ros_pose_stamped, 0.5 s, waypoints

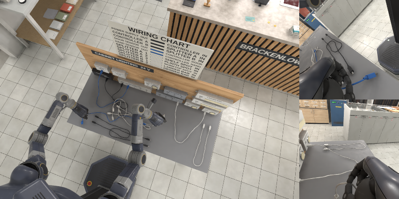R 638 -309 155, 43 -25 -87, -50 -87 0, 0, tips 18 38 106, 19 50 108, 7 45 63, -10 43 56, -22 42 51. L 477 251 52, 0 -1 -100, 28 96 -1, 0, tips 17 -39 107, 19 -52 108, 6 -45 63, -10 -43 56, -22 -41 51. Base. Camera 341 -312 1402, 30 10 -95, 33 -95 0
right_pose: {position: {x: 0.6384, y: -0.3095, z: 0.1546}, orientation: {x: 0.933, y: -0.251, z: 0.249, w: 0.068}}
right_gripper: {position: 0.0000}
right_thumb: {thumb_x: 0.0181, thumb_y: 0.0382, thumb_z: 0.1063}
right_index: {index_x: 0.0195, index_y: 0.0501, index_z: 0.1076}
right_middle: {middle_x: 0.0067, middle_y: 0.0448, middle_z: 0.0630}
right_ring: {ring_x: -0.0098, ring_y: 0.0425, ring_z: 0.0557}
right_little: {little_x: -0.0220, little_y: 0.0420, little_z: 0.0507}
left_pose: {position: {x: 0.4769, y: 0.2506, z: 0.0524}, orientation: {x: -0.140, y: -0.990, z: 0.003, w: 0.001}}
left_gripper: {position: 0.0000}
left_thumb: {thumb_x: 0.0172, thumb_y: -0.0392, thumb_z: 0.1070}
left_index: {index_x: 0.0190, index_y: -0.0520, index_z: 0.1081}
left_middle: {middle_x: 0.0062, middle_y: -0.0449, middle_z: 0.0626}
left_ring: {ring_x: -0.0099, ring_y: -0.0431, ring_z: 0.0558}
left_little: {little_x: -0.0217, little_y: -0.0415, little_z: 0.0512}
base: {forward: 0.0000, left: 0.0000, turn_left: 0.000}

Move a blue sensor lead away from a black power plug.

right_pose: {position: {x: 0.6384, y: -0.3097, z: 0.1544}, orientation: {x: 0.935, y: -0.243, z: 0.251, w: 0.066}}
right_thumb: {thumb_x: 0.0188, thumb_y: 0.0444, thumb_z: 0.1024}
right_index: {index_x: 0.0202, index_y: 0.0437, index_z: 0.1038}
right_middle: {middle_x: 0.0067, middle_y: 0.0435, middle_z: 0.0644}
right_ring: {ring_x: -0.0099, ring_y: 0.0427, ring_z: 0.0555}
right_little: {little_x: -0.0214, little_y: 0.0413, little_z: 0.0513}
left_pose: {position: {x: 0.4826, y: 0.2802, z: 0.0007}, orientation: {x: -0.159, y: -0.987, z: 0.001, w: 0.000}}
left_gripper: {position: 0.0003}
left_thumb: {thumb_x: 0.0181, thumb_y: -0.0432, thumb_z: 0.1043}
left_index: {index_x: 0.0200, index_y: -0.0486, index_z: 0.1053}
left_middle: {middle_x: 0.0062, middle_y: -0.0449, middle_z: 0.0629}
left_ring: {ring_x: -0.0100, ring_y: -0.0428, ring_z: 0.0566}
left_little: {little_x: -0.0210, little_y: -0.0407, little_z: 0.0518}
base: {forward: -0.0001, left: 0.0003, turn_left: 0.000}
